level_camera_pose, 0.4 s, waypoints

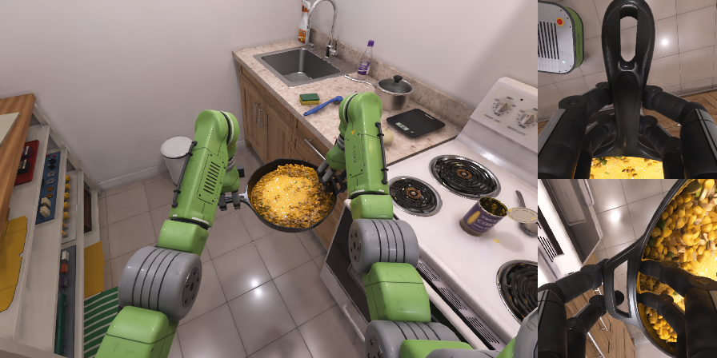R 197 566 514, -6 100 -2, -98 -6 -21, 23, tips 19 -20 145, 18 19 144, -18 19 143, -18 -12 143. L -110 572 449, 0 100 0, -20 0 98, 0, tips 18 9 144, 18 -1 143, -18 -4 145, -18 4 145. Base. Head -6 46. Camera 1604, 0 72 69, 100 0 0
R549641378494600498402494479023t500500500i500500500m500500500r500500500 L473643362500600500480500598000t500500500i500500500m500500500r500500500 B500500500 E500500

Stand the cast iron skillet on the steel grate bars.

R550640378500600500402500480008t500534481i500456473m500456473r500537473 L473641362500600500480500598000t500470480i500539468m500543464r500459466 B532590610
